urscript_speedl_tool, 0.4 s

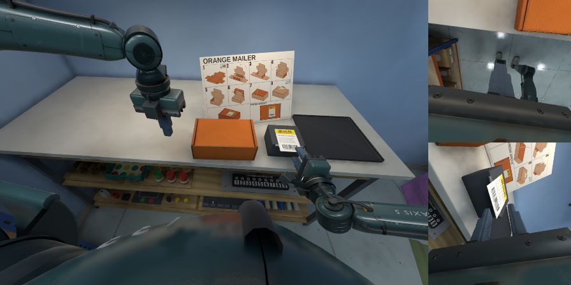R 271 408 317, 8 27 96, 1 -96 27, 30. L -129 306 323, 0 100 0, 98 0 -19, 0. Base. Camera 508, 0 74 67, 100 0 0

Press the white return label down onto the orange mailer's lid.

speedl(in_tool([0.004, -0.008, 0.081, 0.00, 0.00, 0.00]), a=5) # right
rq_move(185) # right
speedl(in_tool([0.000, 0.000, 0.000, 0.00, 0.00, 0.00]), a=5) # left
rq_move(255) # left
set_base([0.000, 0.000, 0.000])
